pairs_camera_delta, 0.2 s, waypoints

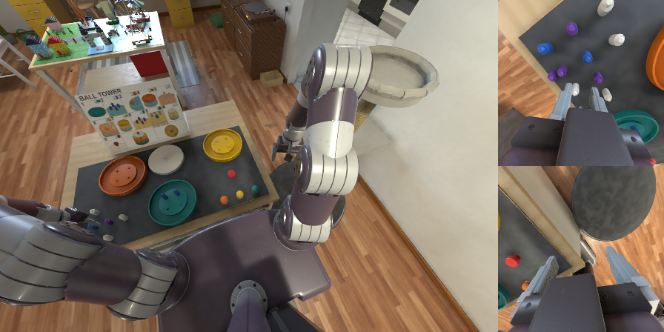R 158 -34 771, 0 51 86, 100 6 -3, 94. L -597 239 667, 2 50 87, 35 -81 46, 35. Base. Camera 1569, 0 -51 -86

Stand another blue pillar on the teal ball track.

R: position x=+1 y=+0 z=+0 | L: position x=-74 y=+45 z=-14 rotation rx=-0.5 ry=-4.9 rz=-7.6 | base forward=+0 left=+0 turn_left=+0.0
